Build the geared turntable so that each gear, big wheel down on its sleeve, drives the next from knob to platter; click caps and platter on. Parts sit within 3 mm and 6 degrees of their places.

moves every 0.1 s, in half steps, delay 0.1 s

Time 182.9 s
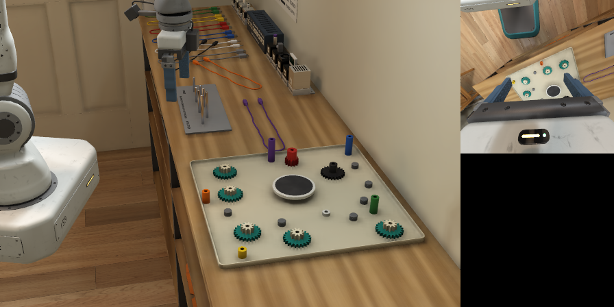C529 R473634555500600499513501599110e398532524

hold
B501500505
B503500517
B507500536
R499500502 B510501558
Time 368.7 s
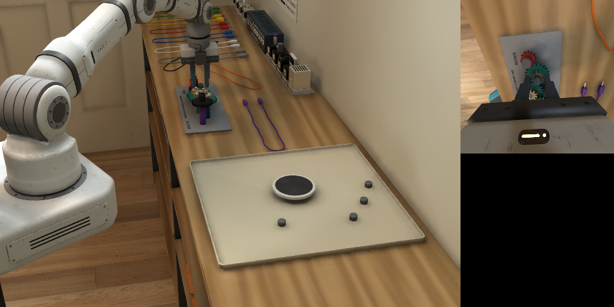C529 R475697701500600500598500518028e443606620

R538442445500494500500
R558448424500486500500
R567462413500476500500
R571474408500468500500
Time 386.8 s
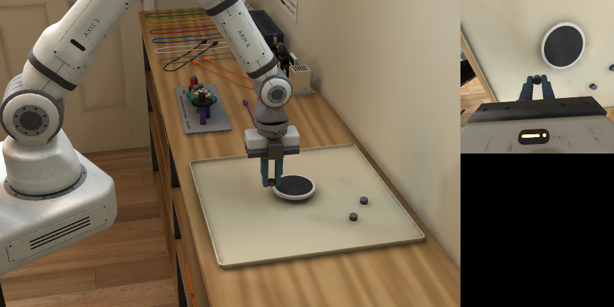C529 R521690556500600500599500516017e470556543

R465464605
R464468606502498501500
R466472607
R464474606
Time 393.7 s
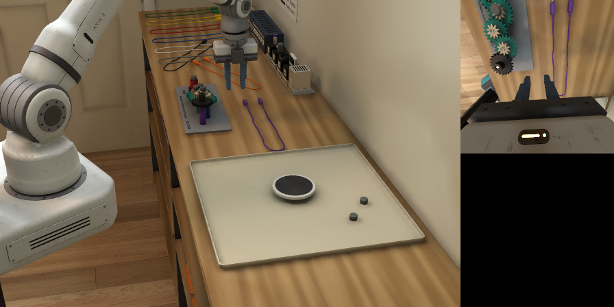C529 R504677650500600500598500519028e454568591

R575502404498502499500
R575504404
R575506404
R575508404
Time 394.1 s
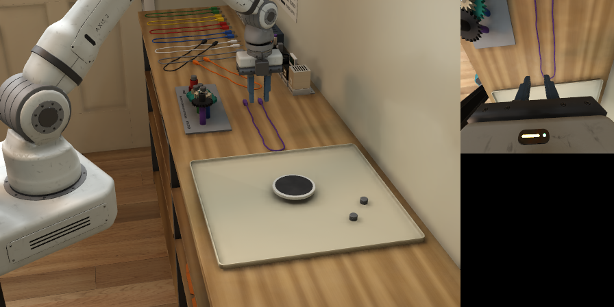C529 R519678631500600500598500518028e462566582

R575510404
R575512404
R575514404
R575514404500502500500
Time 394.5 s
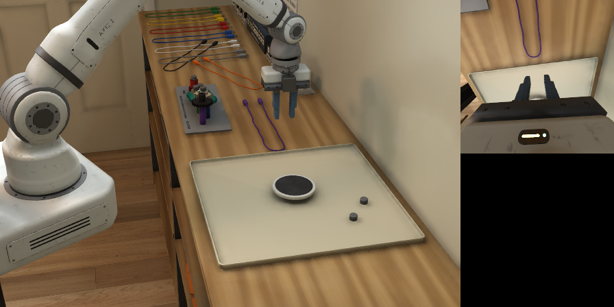C529 R534680611500600500598500518028e470567572

R575516404
R574518405
R574522405
R572524405
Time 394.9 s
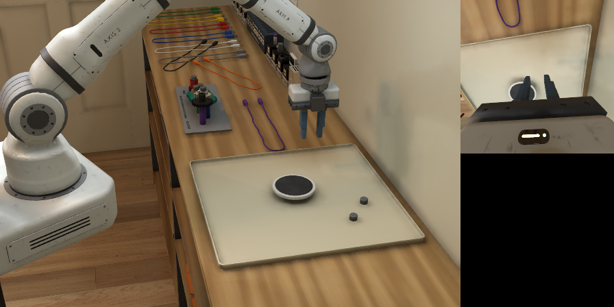C529 R550683592499600500599501517028e479571563

R572526405
R572528406
R571534408
R566540415499502497500
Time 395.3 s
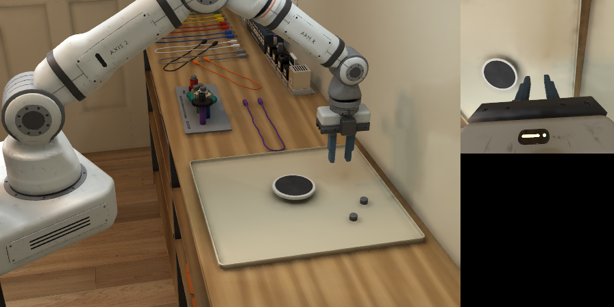C529 R564689572499600500599501517028e488579554

R558544424
R539540447
R521534472
R508518490
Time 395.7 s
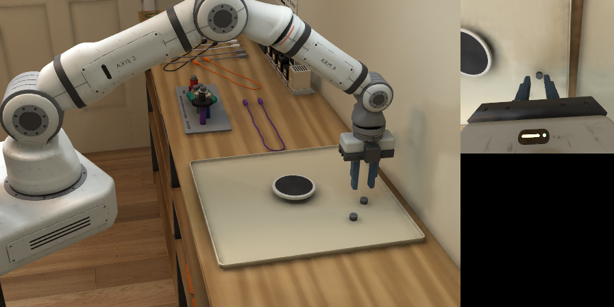C529 R574697560500600500599500516028e496590546

hold
hold
hold
hold
R502516501
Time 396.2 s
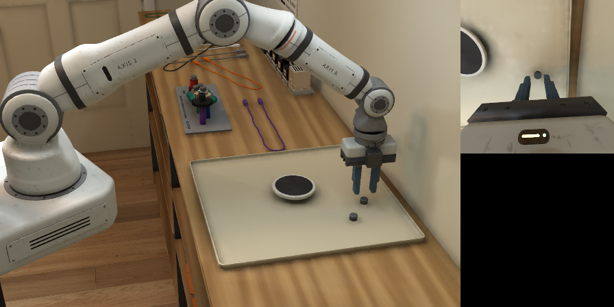C529 R575699558500600500599500516028e497592545

R503532499500498500500
R503538499
R501528498
R499514497
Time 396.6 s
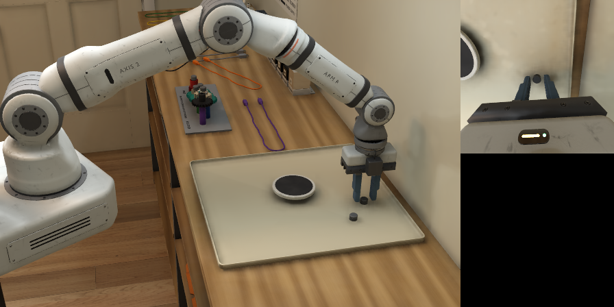C529 R576705558500600500599500517028e499595546

hold
R500500500
R500500500500500500481
hold
hold
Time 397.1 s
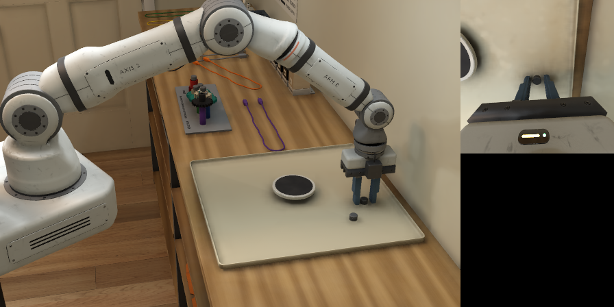C529 R576706558500600500599500517028e499596546

hold
hold
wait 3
R497482503
R491462511
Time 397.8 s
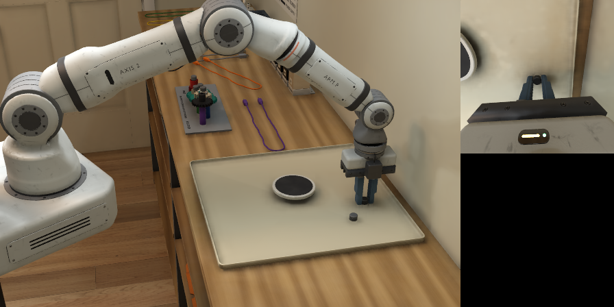C529 R576706558500600500599500517017e499596546

R471442533
R450434557
R436438575
R428448583
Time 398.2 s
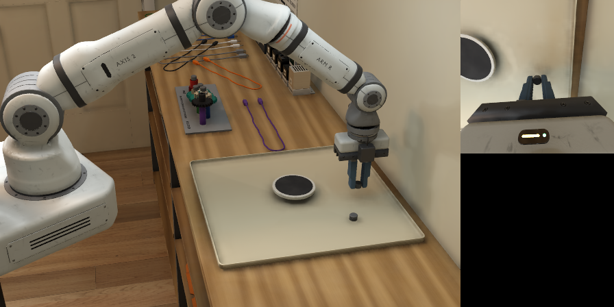C529 R570696564501600500599499517017e494587549

R426458584
R425462586
R424466588
R424468588
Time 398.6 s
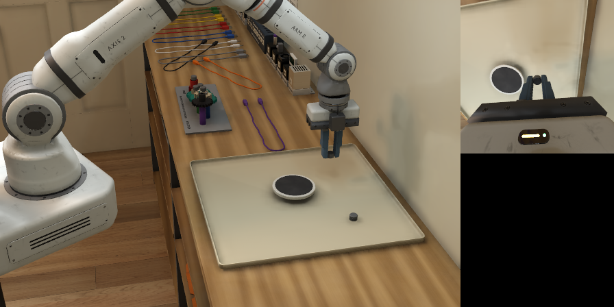C529 R556687581501600500599499517017e484574557

R424472589
R424474589
R422476589501498503500
R422478589
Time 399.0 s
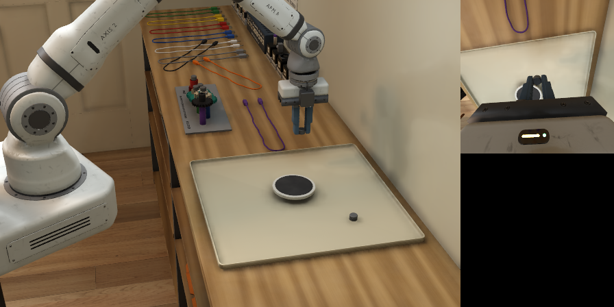C529 R540681599501600500599499517017e474567565

R422480589
R421482590
R423484591
R423486591
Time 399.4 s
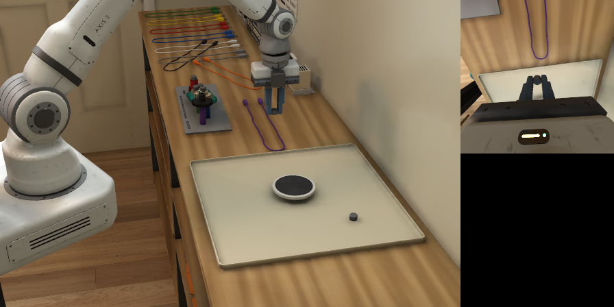C529 R526677615500600500598500518017e465563574

R421488590
R421490590
R421494590
R421496590502498501500
